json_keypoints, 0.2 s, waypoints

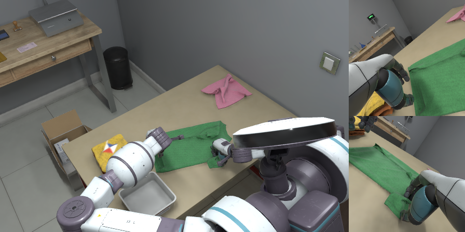R 526 -210 26, 13 -4 -99, 94 -30 14, 39, tips 21 29 153, 30 87 154, 6 88 155. L 715 18 105, 5 -3 -100, -96 27 -5, 40, tips 21 -28 153, 30 -88 154, 6 -88 154. Base. Camera -140 536 1307, 57 -42 -70, -63 -77 -5
{"right": {"points": [510.0, -205.1, 144.4, 498.6, -201.1, 21.5, 553.8, -218.9, 29.8], "thumb": [21.1, 28.5, 153.2], "index": [30.1, 87.3, 154.4], "middle": [6.0, 87.8, 154.7]}, "left": {"points": [709.5, 20.7, 225.2, 686.1, 25.6, 103.9, 743.9, 9.7, 107.0], "thumb": [21.2, -27.5, 153.0], "index": [29.6, -88.0, 154.3], "middle": [5.7, -87.9, 154.3]}, "base": [0.0, 0.0, 0.000]}

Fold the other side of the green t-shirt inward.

{"right": {"points": [510.1, -204.5, 142.0, 497.5, -200.2, 18.8, 555.6, -218.9, 27.7], "thumb": [21.8, 24.9, 153.5], "index": [30.1, 87.2, 154.4], "middle": [6.0, 87.0, 155.1]}, "left": {"points": [709.6, 20.5, 224.8, 686.3, 25.4, 103.4, 744.0, 9.5, 106.5], "thumb": [21.4, -27.5, 153.0], "index": [29.5, -88.0, 154.3], "middle": [5.8, -88.0, 154.3]}}
